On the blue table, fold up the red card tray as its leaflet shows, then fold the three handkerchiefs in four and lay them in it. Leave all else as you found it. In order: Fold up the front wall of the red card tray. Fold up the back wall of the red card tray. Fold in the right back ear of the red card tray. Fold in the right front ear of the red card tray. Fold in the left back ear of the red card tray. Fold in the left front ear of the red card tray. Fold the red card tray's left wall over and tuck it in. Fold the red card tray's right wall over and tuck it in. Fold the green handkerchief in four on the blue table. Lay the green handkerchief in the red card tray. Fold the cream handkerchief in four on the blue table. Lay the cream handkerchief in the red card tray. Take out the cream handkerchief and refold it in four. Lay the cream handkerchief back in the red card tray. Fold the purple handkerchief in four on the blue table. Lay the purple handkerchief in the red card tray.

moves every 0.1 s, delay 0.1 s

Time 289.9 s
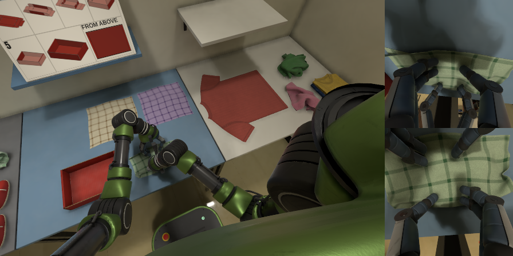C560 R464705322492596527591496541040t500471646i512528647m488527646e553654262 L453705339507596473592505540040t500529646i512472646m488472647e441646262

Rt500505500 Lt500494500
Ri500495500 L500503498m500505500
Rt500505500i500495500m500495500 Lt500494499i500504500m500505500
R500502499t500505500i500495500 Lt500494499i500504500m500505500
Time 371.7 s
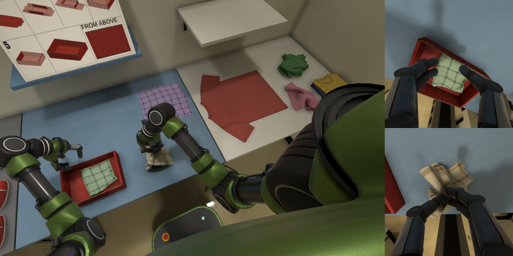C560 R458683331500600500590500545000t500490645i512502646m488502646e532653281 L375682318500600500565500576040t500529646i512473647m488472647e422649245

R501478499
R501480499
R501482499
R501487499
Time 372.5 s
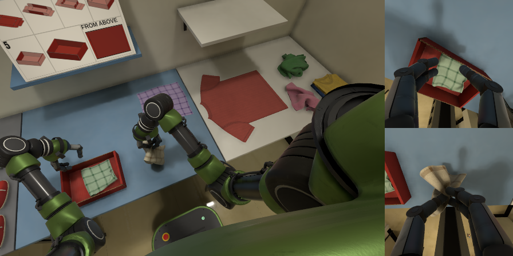C560 R458672331501600500590499545000t500490645i512502646m488502646e529652284 L375682318500600500565500576040t500529646i512473647m488472647e422649245

hold
hold
hold
hold
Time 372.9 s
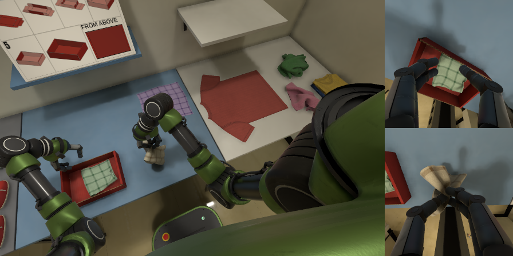C560 R458672331501600500590499545000t500490645i512502646m488502646e529652284 L375682318500600500565500576040t500529646i512473647m488472647e422649245

hold
hold
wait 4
B500503500
B501513500
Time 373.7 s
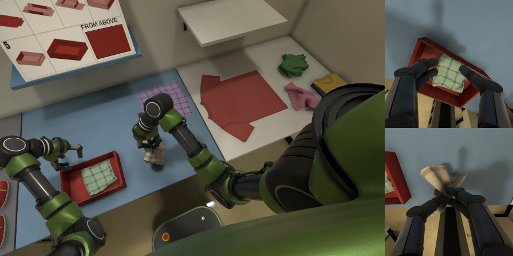C560 R458672331501600500590499545000t500490645i512502646m488502646e529652284 L375682318500600500565500576040t500529646i512473647m488472647e422649245

B503527500
B505539500
B506546500
B505545500
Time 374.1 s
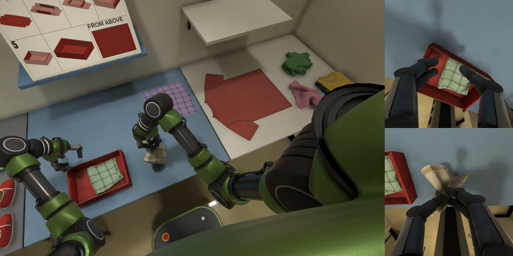C560 R457672331500600500590500545000t500490645i512502646m488502646e527652283 L374682318500600500565500576040t500529646i512473647m488472647e420649244

B504537500
B502522500
hold
hold
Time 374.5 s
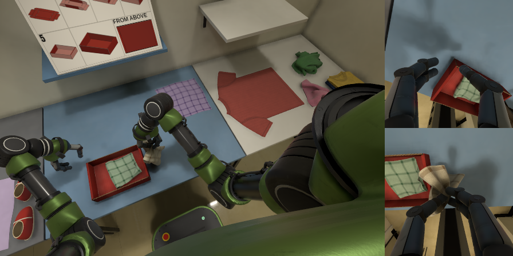C559 R460672332502600500590499545000t500490645i512502646m488502646e533652285 L377683319501600500565499576040t500529646i512473647m488472647e426649246

R505499501500500501500
hold
hold
hold
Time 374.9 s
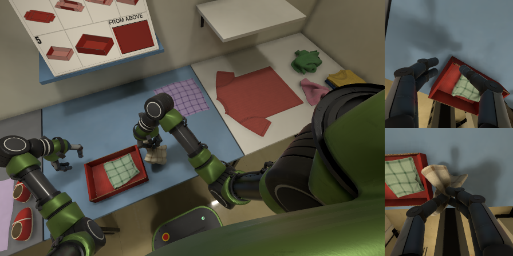C560 R457672331500600500590500545000t500490645i512502646m488502646e528652283 L374682318500600500565500576040t500529646i512473647m488472647e421649245

hold
R502499499
hold
hold
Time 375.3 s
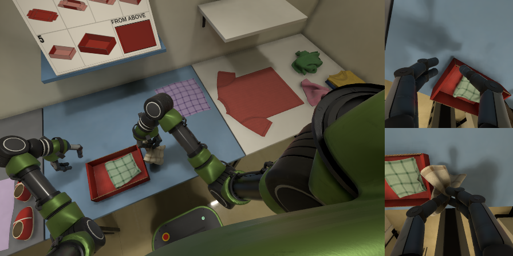C560 R458672331501600500590499545000t500490645i512502646m488502646e530652284 L375683318500600500565500576040t500529646i512473647m488472647e423649245

hold
hold
hold
hold
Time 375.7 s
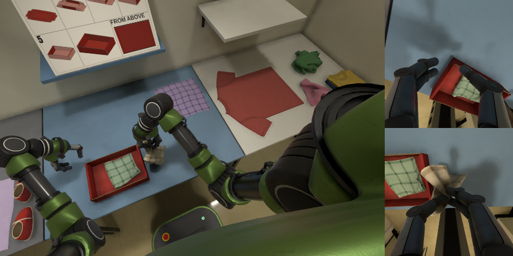C560 R458672331501600500590499545000t500490645i512502646m488502646e529652284 L375683318500600500565500576040t500529646i512473647m488472647e422649245

hold
hold
hold
hold
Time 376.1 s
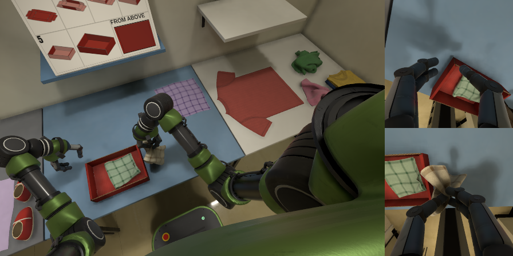C560 R458672331501600500590499545000t500490645i512502646m488502646e529652284 L375683318500600500565500576040t500529646i512473647m488472647e422649245

hold
R500500498
R498500497 L500499499
R495501496500501500500 L499499500
R492501495 L498499500
R489502493500501501500 L497499500500501500500
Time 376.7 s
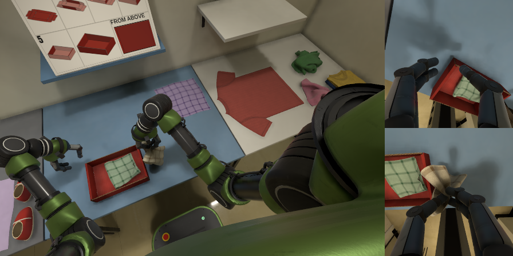C560 R456673330501600500590499544000t500490645i512502646m488502646e529652284 L375682318500600500565500576040t500529646i512473647m488472647e422649245

R488502492500502501500 L497499499
R487502492 L496500499
R488503492500502500500 L496500500500501500500
R487503493 L496499500
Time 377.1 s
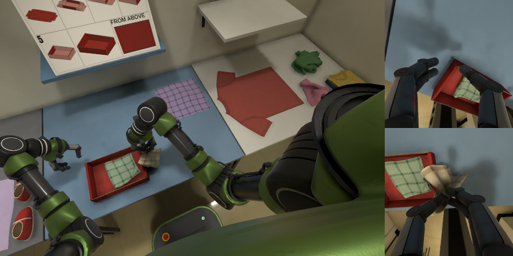C560 R451674328500600500591500542000t500490645i512502646m488502646e527652283 L373683318500600500566500575040t500529646i512473647m488472647e421649246

R487504492501501500500 L496499500
R487503493501501499500 L497499500
R487503493501501499500 L497499500500501500500
R487504493501501499500 L497499500
